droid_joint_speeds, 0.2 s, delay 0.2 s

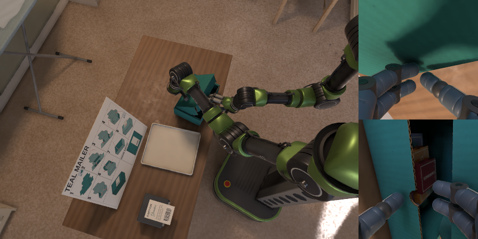R joints -34 -15 114 -8 -87 32, 459 -55 79, 81 3 -58, 58 2 81, 32, tips 0 -25 146, 12 25 146, -12 23 147. L joints -22 28 73 -11 -91 -96, 607 -40 107, -9 -48 -87, 48 75 -46, 2, tips 0 11 146, 12 -8 145, -12 -9 147. Torso joints 698. Base. Camera 306 486 1197, 20 -31 -93, -86 -52 -1

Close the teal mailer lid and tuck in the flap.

[0.12, 0.22, -0.05, 0.24, -0.61, -0.06, 0.71, 0.000, 0.000, 0.000, 0.000, 0.007, 0.005, 0.000, 0.000, 0.000, -0.01, -0.02, 0.02, 0.00, 0.00, 0.01, 0.95, 0.000, 0.000, 0.000, 0.000, 0.000, 0.000, 0.000, 0.000, 0.000, 0.000, 0.000, 0.000, 0.00]
